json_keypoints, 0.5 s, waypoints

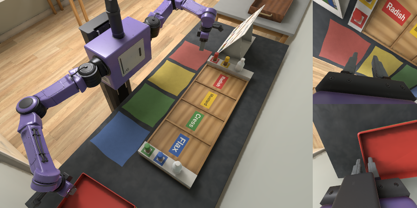R 333 -664 922, 0 0 -100, 99 16 0, 22. L 340 430 991, 0 -1 -100, 39 -92 0, 44. Base. Camera 737 -532 1800, -36 43 -83, 79 62 -3
{"right": {"points": [332.5, -663.8, 1042.5, 312.1, -667.1, 922.5, 353.1, -660.5, 922.5]}, "left": {"points": [340.0, 430.8, 1110.6, 352.4, 400.9, 990.7, 327.2, 459.5, 990.5]}, "base": [0.0, 0.0, 0.000]}

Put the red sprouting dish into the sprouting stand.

{"right": {"points": [332.9, -664.3, 1032.9, 311.7, -667.7, 913.0, 352.7, -661.0, 912.8]}, "left": {"points": [340.0, 430.9, 1110.5, 352.4, 401.1, 990.6, 327.2, 459.7, 990.4]}, "base": [0.0, 0.0, -0.001]}
